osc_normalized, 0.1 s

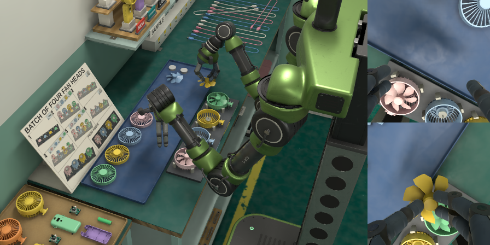R 479 -345 116, 1 -1 -100, -79 -61 -1, 13, tips 0 -15 145, 12 15 147, -12 15 146. L 519 42 121, 0 1 -100, 42 -91 -1, 102, tips 0 61 145, 12 -59 147, -12 -59 147. Base. Camera -18 1197 1348, 27 -68 -68, -93 -37 0

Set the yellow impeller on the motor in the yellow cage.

[-0.063, 0.159, -0.005, 0.003, -0.004, 0.069, 1.00, 0.000, 0.000, 0.000, 0.000, 0.000, 0.000, 0.000, 0.000, 0.000, 0.000, 0.002, 0.000, 0.000, 0.000, 0.000, -0.63, 0.000, 0.000, 0.000, 0.000, 0.000, 0.000, 0.000, 0.000, 0.000, 0.000, 0.000, 0.000]
